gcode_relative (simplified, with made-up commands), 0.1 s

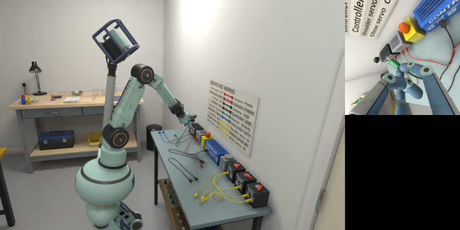R 507 269 218, 58 44 -69, -67 -23 -71, 13, tips 0 28 101, 8 -2 141, -7 -2 141. Base. Camera -16 -1162 795, 25 92 -32, 97 -25 3

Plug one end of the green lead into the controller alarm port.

G91 G1 X-0.5 Y-15.9 Z-16.6 A-1.5 B2.0 C-2.9 S15.0
